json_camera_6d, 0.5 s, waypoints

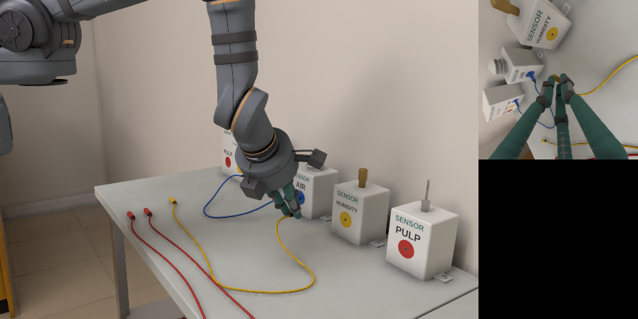R 109 100 855, 36 60 72, 47 54 -69, 14. Base. Camera 403, 1 -96 -27
{"arm": {"position": [0.109, 0.100, 0.855], "rotation": [0.806, -0.586, 0.088, 0.472, 0.545, -0.693], "gripper": 0.014}, "base": [0.000, 0.000, 0.000]}

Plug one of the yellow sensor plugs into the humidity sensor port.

{"arm": {"position": [0.157, 0.120, 0.839], "rotation": [0.842, -0.507, -0.184, 0.169, 0.572, -0.802], "gripper": 0.000}, "base": [0.000, 0.000, 0.000]}
